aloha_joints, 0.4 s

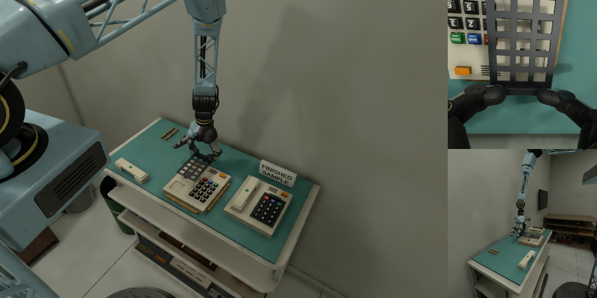R joints 19 71 11 101 -40 13 -56, 645 -87 102, -2 4 -100, 18 98 4, 41, tips 0 -34 159, 30 121 160, 0 30 161, -30 122 159. Torso joints 904. Base. Camera -98 -452 896, 69 25 -68, 37 -93 3
[0.327, 1.231, 0.191, 1.769, -0.695, 0.224, -0.970, 0.27, 0.000, -0.034, 0.159, 0.030, 0.121, 0.160, 0.000, 0.030, 0.161, -0.030, 0.122, 0.159, 0.904, 0.000, 0.000, 0.000]

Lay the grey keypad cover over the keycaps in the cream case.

[0.445, 1.264, 0.176, 1.796, -0.730, 0.228, -1.047, 0.17, 0.000, -0.028, 0.156, 0.030, 0.123, 0.159, 0.000, 0.021, 0.157, -0.030, 0.122, 0.159, 0.905, 0.000, 0.000, 0.000]
